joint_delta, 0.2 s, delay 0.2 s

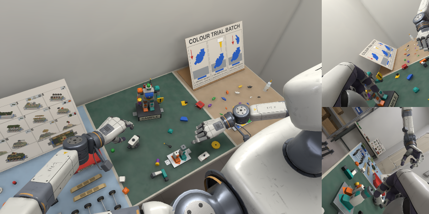R joints 24 60 -68 114 -51 24 68, 358 -87 97, 29 50 -82, -14 87 48, 28, tips 15 17 124, 15 77 126, 6 44 74, -10 41 66, -21 39 59. L joints 97 73 -127 111 -4 28 72, 463 204 233, 17 -47 -87, -30 81 -50, 22, tips 15 -21 124, 15 -73 126, 6 -44 74, -10 -40 66, -21 -39 59. Torso joints 804. Base. Camera 40 340 960, 51 -34 -79, -50 -87 5

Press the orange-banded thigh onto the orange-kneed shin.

R653482405426461623724499t500500500i500500500m500500499r500500500l501500500 L500501500500500500500500t500500500i500500500m500500500r500500500l500500499 B500500500
